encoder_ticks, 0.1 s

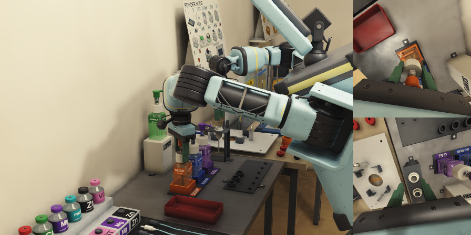R joints 133 54 -107 101 -81 86 -134, 512 -305 964, -1 0 -100, 1 100 0, 43. L joints 134 12 -118 85 111 -68 -65, 531 42 911, 0 -1 -100, 77 -64 0, 43. Torso joints 405. Base. Camera -61 1424 1491, 39 -88 -28, -92 -40 -2
3567,2658,836,3197,1131,3022,521,43,3572,2182,707,3014,3307,1272,1313,43,405,0,0,2048

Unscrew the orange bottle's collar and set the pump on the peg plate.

3566,2658,836,3196,1131,3021,521,43,3586,2175,686,3014,3329,1292,1617,33,406,0,0,2048
